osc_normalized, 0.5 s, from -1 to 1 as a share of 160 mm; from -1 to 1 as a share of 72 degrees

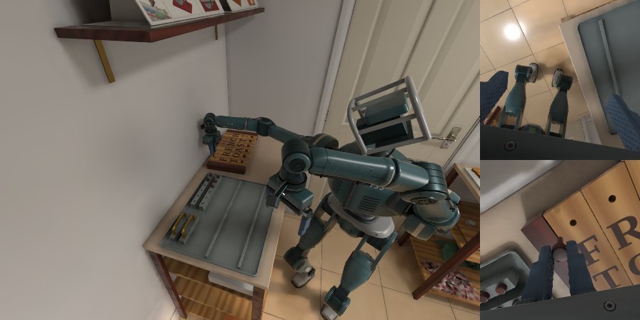R 290 -752 107, 0 0 -100, -95 -31 0, 16. L 480 -34 359, 0 0 -100, 0 -100 0, 110. Base. Camera 814 199 854, -48 -63 -60, -79 61 -1

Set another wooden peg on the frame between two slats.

[-0.083, -0.083, -0.003, 0.002, 0.000, -0.021, 1.00, 0.000, 0.000, 0.000, 0.000, 0.000, 0.000, -1.00, 0.000, 0.000, 0.000]
